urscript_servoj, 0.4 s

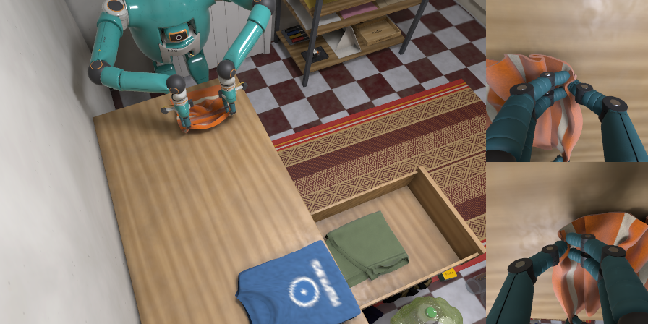R joints 102 50 -70 89 -94 88 62, 561 -110 869, 6 0 -100, -100 2 -6, 0, tips 0 -8 146, 12 7 147, -12 7 147. L joints 124 47 -104 86 -73 68 60, 561 88 867, 5 0 -100, 100 0 5, 0, tips 0 8 145, 12 -5 146, -12 -6 146. Torso joints 409. Base. Camera 1502 -203 2103, -48 17 -86, 38 93 -2
servoj([1.7865, 0.8646, -1.2282, 1.5481, -1.6471, 1.5430, 1.0908]) # right
rq_move(255) # right
set_thumb([0.000, -0.008, 0.146]) # right
set_index([0.012, 0.007, 0.147]) # right
set_middle([-0.012, 0.007, 0.147]) # right
servoj([2.1721, 0.8190, -1.8180, 1.5036, -1.2813, 1.1795, 1.0466]) # left
rq_move(255) # left
set_thumb([0.000, 0.008, 0.145]) # left
set_index([0.012, -0.005, 0.146]) # left
set_middle([-0.012, -0.006, 0.146]) # left
set_torso([0.409])
set_base([0.000, 0.000, 0.0000])

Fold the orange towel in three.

servoj([1.7846, 0.8645, -1.2275, 1.5461, -1.6445, 1.5425, 1.0890]) # right
set_thumb([0.000, 0.019, 0.130]) # right
set_index([0.012, -0.013, 0.137]) # right
set_middle([-0.012, -0.016, 0.136]) # right
servoj([2.1725, 0.8210, -1.8183, 1.5052, -1.2812, 1.1794, 1.0466]) # left
set_thumb([0.000, -0.018, 0.130]) # left
set_index([0.012, 0.015, 0.136]) # left
set_middle([-0.012, 0.013, 0.136]) # left
set_base([0.000, 0.000, -0.0001])
